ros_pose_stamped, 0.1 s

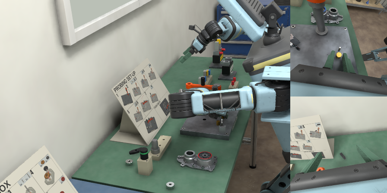R 552 -288 251, 73 10 -68, 13 -99 0, 110. L 309 -71 43, -20 -70 -69, -96 28 0, 25. Base. Camera 2 1559 902, 36 -84 -41, -93 -36 -8
right_pose: {position: {x: 0.5517, y: -0.2878, z: 0.2513}, orientation: {x: -0.914, y: -0.062, z: -0.400, w: 0.026}}
right_gripper: {position: 0.1100}
left_pose: {position: {x: 0.3091, y: -0.0706, z: 0.0429}, orientation: {x: 0.551, y: -0.734, z: 0.239, w: 0.316}}
left_gripper: {position: 0.0252}
base: {forward: 0.0000, left: 0.0000, turn_left: 0.000}

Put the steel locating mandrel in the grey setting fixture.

right_pose: {position: {x: 0.5517, y: -0.2879, z: 0.2514}, orientation: {x: -0.914, y: -0.062, z: -0.400, w: 0.026}}
left_pose: {position: {x: 0.3101, y: -0.0667, z: 0.0549}, orientation: {x: 0.551, y: -0.734, z: 0.239, w: 0.316}}
base: {forward: 0.0000, left: 0.0001, turn_left: 0.000}
